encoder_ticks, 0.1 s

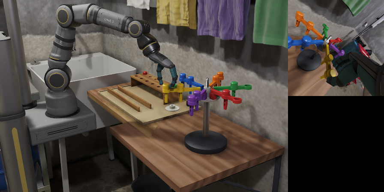R joints 24 11 -35 94 -2 41 15, 337 -408 250, 2 0 -100, 35 -94 0, 34, tips 13 16 105, 18 62 105, 3 62 105. Torso joints 502. Base. Camera -299 -1392 632, 45 82 -34, 87 -49 -3
2317,2175,1654,3115,2023,2510,2224,34,13,16,105,18,62,105,3,62,105,502,0,0,2048

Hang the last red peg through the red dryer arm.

2279,2136,1664,3118,1984,2541,2251,34,13,16,105,18,62,105,3,62,105,502,0,0,2048
